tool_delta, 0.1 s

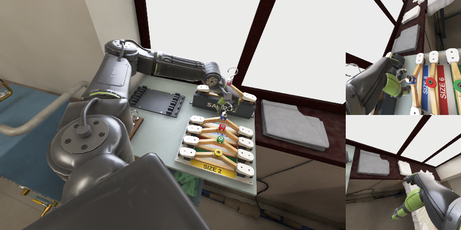R 516 241 154, 0 100 0, 81 0 59, 96, tips 15 -12 123, 21 106 124, 4 106 125, -13 107 122, -28 104 102. L 234 495 478, 0 100 0, -96 0 -27, 41, tips 15 -19 124, 24 -74 125, 6 -75 125, -10 -41 66, -21 -39 59. Base. Head 54 48. Camera 641, 0 74 67, 100 0 0

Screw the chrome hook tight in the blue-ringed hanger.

R500500500 L500501500500500468499t500500500i500500500m500499500r500500500l500500500 B500500500
